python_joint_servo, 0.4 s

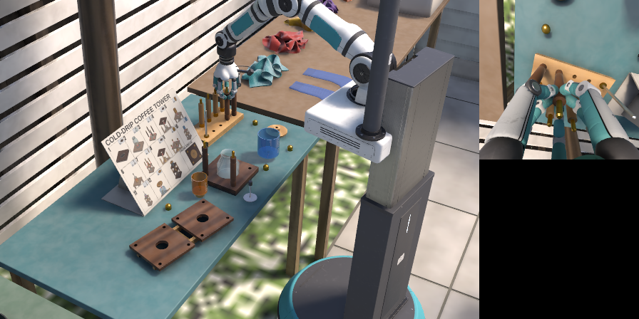R joints 2 62 71 0 47 -64, 716 -27 147, 0 0 -100, 47 88 0, 16, tips 0 -15 145, 15 -5 145, 9 13 146, -10 13 145, -15 -5 145. Torso joints 846. Base. Camera -779 1612 1438, 53 -61 -59, -75 -66 0
arm.servo_j([0.042, 1.079, 1.235, -0.001, 0.825, -1.120])
arm.gripper.move(0.016)
arm.move_thumb(0.000, -0.015, 0.145)
arm.move_index(0.015, -0.005, 0.145)
arm.move_middle(0.009, 0.013, 0.146)
arm.move_ring(-0.010, 0.013, 0.145)
arm.move_little(-0.015, -0.005, 0.145)
torso.move(0.846)
base.move(0.000, 0.000, 0.000)

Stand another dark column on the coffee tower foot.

arm.servo_j([0.027, 0.949, 1.348, -0.002, 0.842, -1.105])
arm.gripper.move(0.001)
arm.move_thumb(0.000, 0.002, 0.133)
arm.move_index(-0.011, 0.004, 0.127)
arm.move_middle(-0.007, -0.009, 0.127)
arm.move_ring(0.006, -0.008, 0.127)
arm.move_little(0.010, 0.004, 0.127)
